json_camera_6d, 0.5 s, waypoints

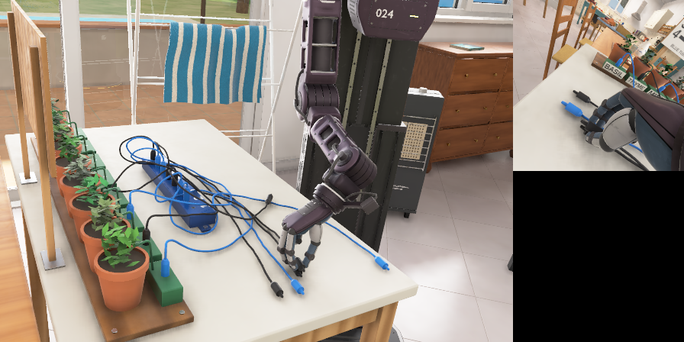R 77 168 907, -10 97 24, -94 -1 -34, 10, tips 13 26 105, 20 49 105, 5 49 105, -8 35 51, -18 34 46. Base. Camera 536, 9 -91 -40
{"arm": {"position": [0.077, 0.168, 0.907], "rotation": [0.329, 0.254, -0.909, -0.939, -0.011, -0.343], "gripper": 0.010, "thumb": [0.013, 0.026, 0.105], "index": [0.020, 0.049, 0.105], "middle": [0.005, 0.049, 0.105], "ring": [-0.008, 0.035, 0.051], "little": [-0.018, 0.034, 0.046]}, "base": [0.000, 0.000, 0.000]}

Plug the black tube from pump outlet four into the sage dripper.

{"arm": {"position": [0.077, 0.168, 0.909], "rotation": [0.331, 0.252, -0.909, -0.939, -0.010, -0.345], "gripper": 0.000, "thumb": [0.013, 0.029, 0.104], "index": [0.020, 0.048, 0.105], "middle": [0.005, 0.048, 0.105], "ring": [-0.008, 0.035, 0.050], "little": [-0.018, 0.034, 0.046]}, "base": [0.000, 0.000, 0.001]}
